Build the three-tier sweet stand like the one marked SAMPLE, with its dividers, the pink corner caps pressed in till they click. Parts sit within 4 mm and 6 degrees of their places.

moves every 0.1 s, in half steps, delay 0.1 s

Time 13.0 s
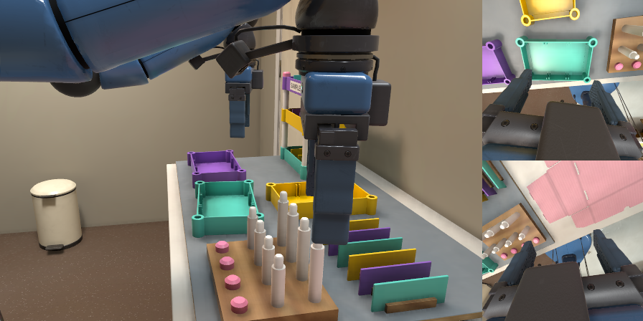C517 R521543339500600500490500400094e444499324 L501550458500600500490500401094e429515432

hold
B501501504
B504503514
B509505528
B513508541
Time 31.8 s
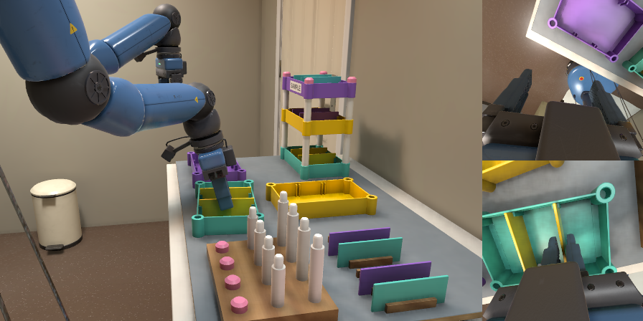C517 R493589453526597503509500400022e447517380 L451550535500600500547500411094e406515474

hold
hold
hold
R500480500
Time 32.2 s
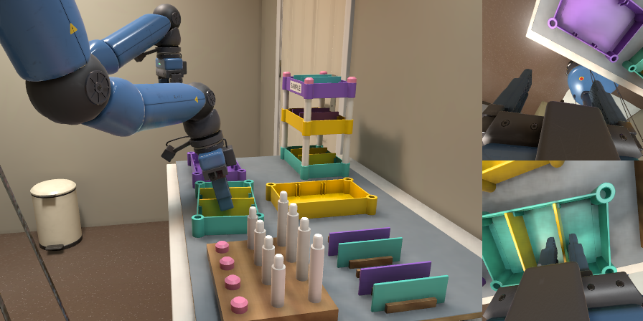C517 R493589453526597503509500400022e447517380 L451550535500600500547500411094e406515474

R500458500
R503444494500498500500
R510436485500494500514
R525438464500486500500
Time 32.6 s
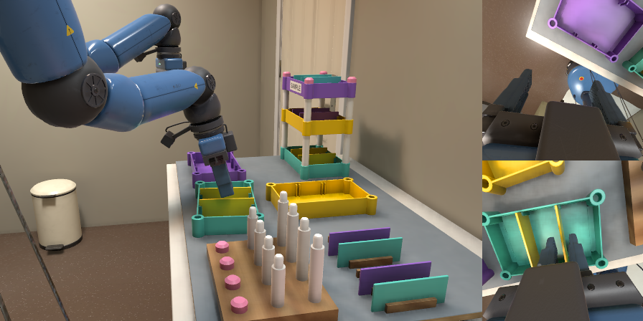C517 R495576451526597504512501401022e447518377 L451550535500600500547500411094e406515474

R541444444500480500500
R551452433500476500500
R555462428500474500500
R556470426499472498500
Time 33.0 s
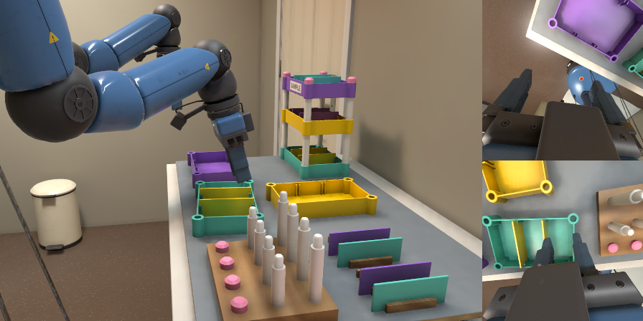C517 R505567438524597508528501404036e447521367 L451550535500600500547500411094e406515474

R555474424499474498500
R555480424497476499500
R554488429498480501500
R540498446500488500500
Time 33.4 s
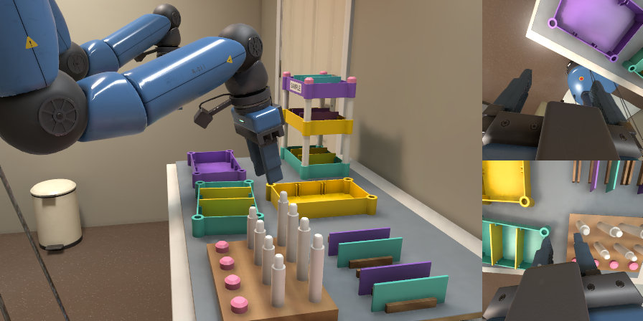C517 R518563420522597512546501411036e447522361 L451550535500600500547500411094e406515474

R525506464499494498500
R512506484
R504502495
hold
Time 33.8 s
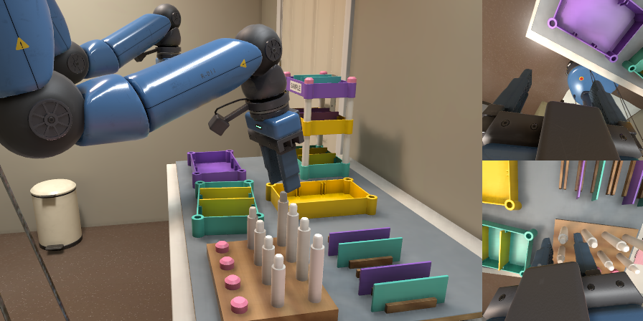C517 R521564417523597512548500412036e447522359 L451550535500600500547500411094e406515474

hold
R498518501
R500536500
R501552502
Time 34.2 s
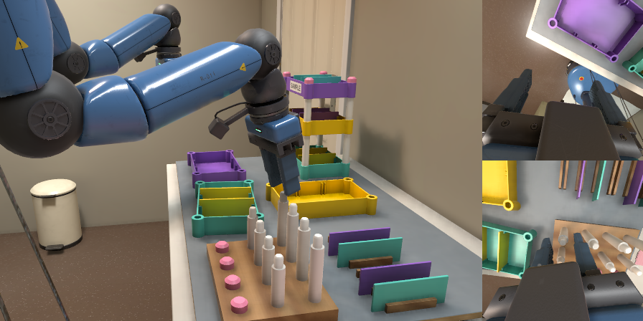C517 R521568417523597512548500412036e446522359 L451550535500600500547500411094e406515474

R501558502
R499546503
R498528501
R500512500
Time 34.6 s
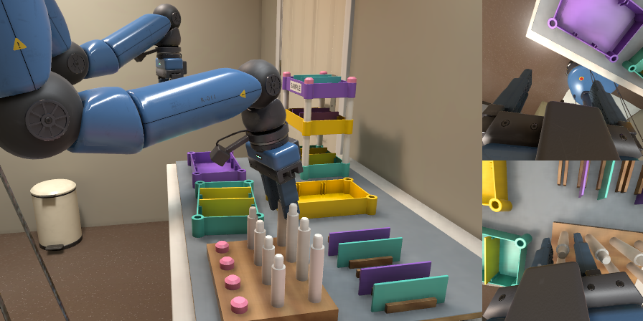C517 R521578417523597512548500412036e446522359 L451550535500600500547500411094e406515474

hold
hold
R499500498501500502464
hold
hold
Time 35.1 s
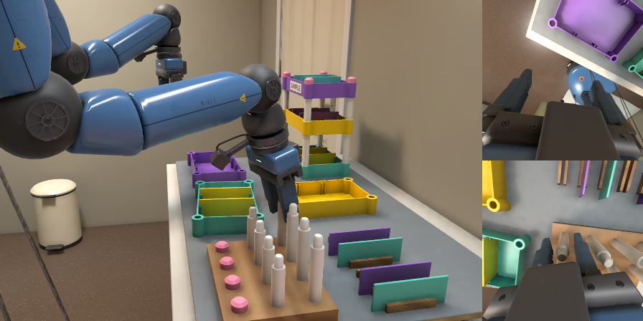C517 R521578417522597513548500412036e446522359 L451550535500600500547500411094e406515474

hold
hold
hold
R500496500
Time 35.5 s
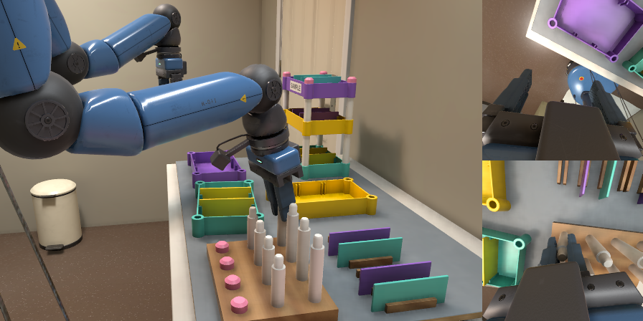C517 R521578417522597512548500412018e446522359 L451550535500600500547500411094e406515474

R500480500
R500464500
R500460500
R499462505
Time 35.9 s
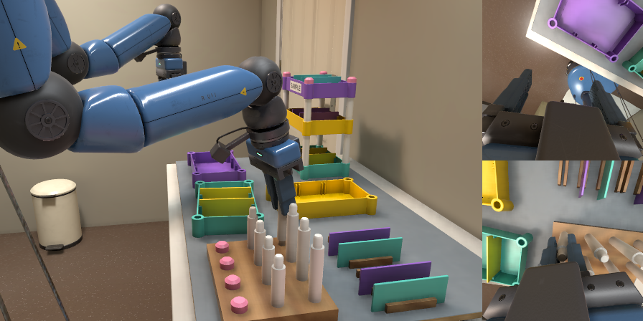C517 R521573417522597513548501412018e446522359 L451550535500600500547500411094e406515474

R492464535
R485468566
R482474589
R481480602
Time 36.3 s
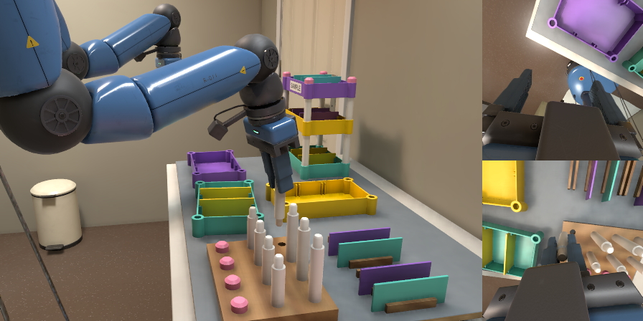C517 R519566427522597512547500412018e450520366 L451549535500600500547500411094e406515474

R478484605
R478486605
R478490605
R478492605
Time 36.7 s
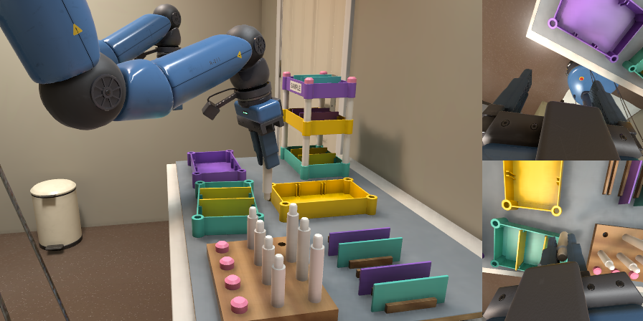C517 R513563453522597512547500412018e456515380 L451550535500600500547500411094e406515474

R478496605
R478500605
R477504604
R480510597
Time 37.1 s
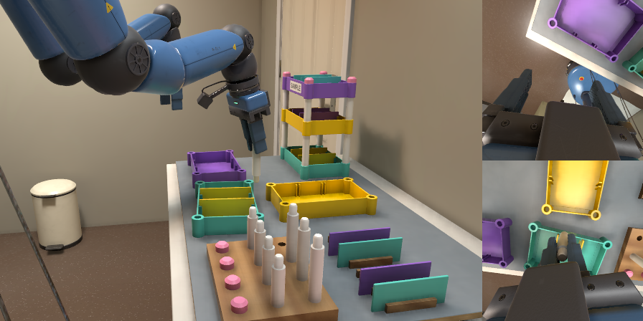C517 R509563474522597512547500412018e459505398 L451550535500600500547500411094e406515474

R487520573
R491522544
R495514519
R499504503
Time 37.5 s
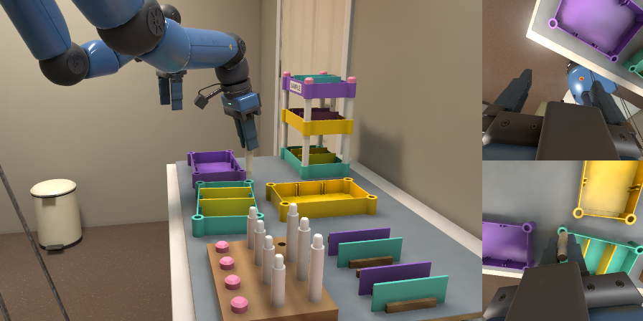C517 R506567488522597512548500412018e461495409 L451550535500600500547500411094e406515474

hold
R501500497499500498500
R500500500
hold
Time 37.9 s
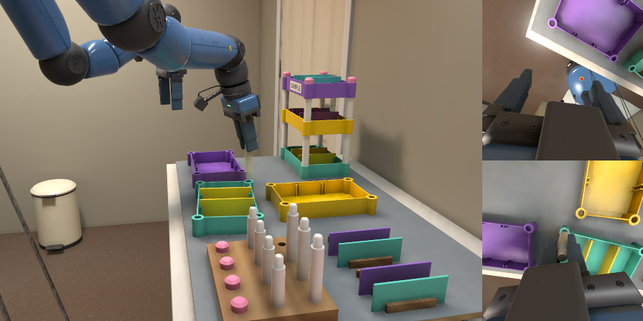C517 R506567488523597512548500412018e461495409 L451550535500600500547500411094e406515474

hold
R500502500
R500506500
R500512500
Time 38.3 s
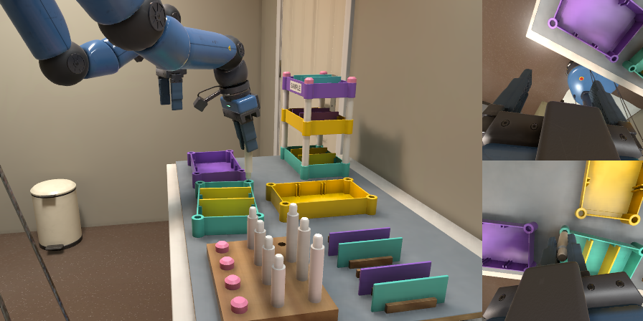C517 R506568488523597512548500412018e461495409 L451550535500600500547500411094e406515474

R499518498
R500520500
R500518500
R500514500
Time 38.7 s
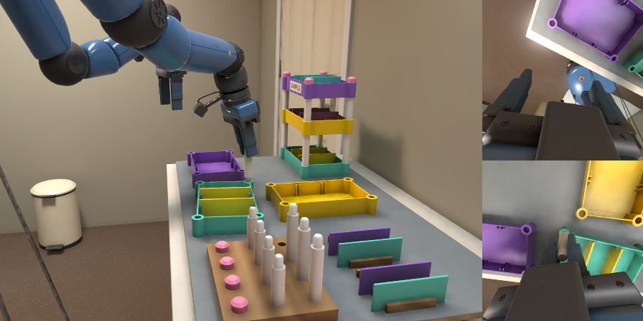C517 R506571488523597512548500412018e462493411 L451550535500600500547500411094e406515474

R500508500
R500502500
hold
hold
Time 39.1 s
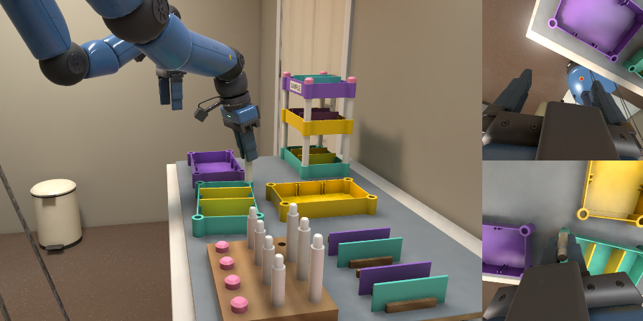C517 R506573488523597512548500412018e462492411 L451550535500600500547500411094e406515474

hold
hold
hold
hold
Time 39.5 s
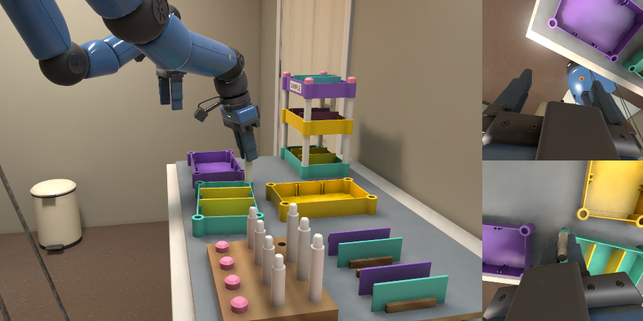C517 R506573488523597512548500412018e462493411 L451550535500600500547500411094e406515474

hold
R499500498500500500518
hold
hold
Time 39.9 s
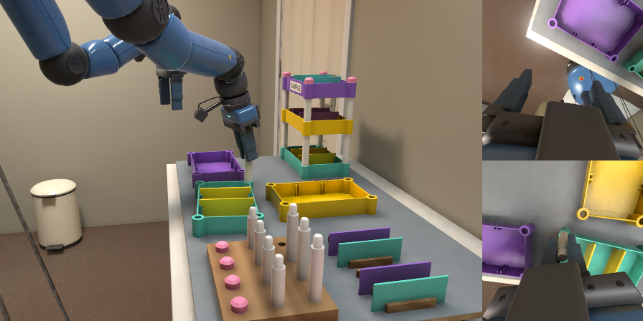C517 R506573488523597512548500412018e462493411 L451550535500600500547500411094e406515474

hold
hold
R500486500
R500466500
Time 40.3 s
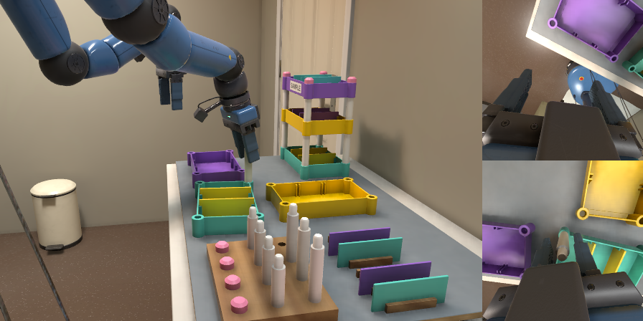C517 R506573488523597512548500412036e462493411 L451550535500600500547500411094e406515474

R500446500
R499434498
R501440490
R505460476500502500500
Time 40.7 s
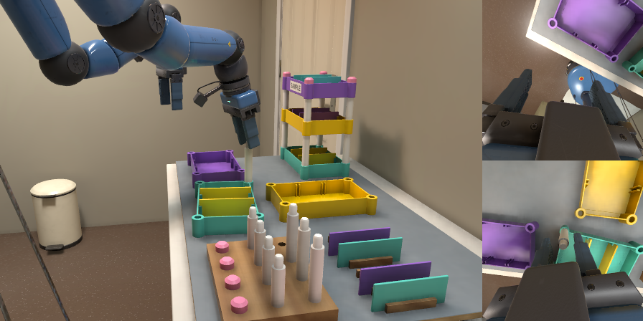C517 R506561488523596512548500412036e460497407 L451550535500600500547500411094e406515474

R510482450500504500500
R516494424500506500500
R519500406500508500500
R521502397500510500500
